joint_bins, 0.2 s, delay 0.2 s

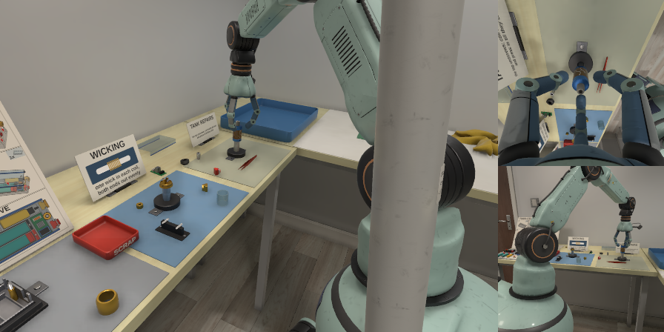R joints 20 26 82 5 62 167, 504 -186 104, 0 1 -100, -99 16 1, 44, tips 0 -30 146, 26 15 146, -26 15 146. Torso joints 164. Base. Camera -125 475 407, 59 -68 -44, -73 -68 6

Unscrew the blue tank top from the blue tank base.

128 128 128 128 128 128 58 128 131 128 126 127 128 130 127 128 128 128 128 128
